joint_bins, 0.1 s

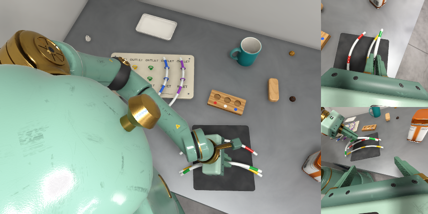R joints -2 50 -28 93 -85 51 -94, 352 -235 988, 29 78 -55, 91 -41 -9, 110. L joints 27 21 -76 101 27 -74 -114, 357 -6 962, 46 -30 -83, -56 -83 -1, 8. Torso joints 560. Base. Camera 123 -71 1823, 15 36 -92, 88 -47 -4

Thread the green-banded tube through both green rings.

128 128 128 128 128 128 128 255 118 139 130 140 117 126 140 1 128 128 128 128
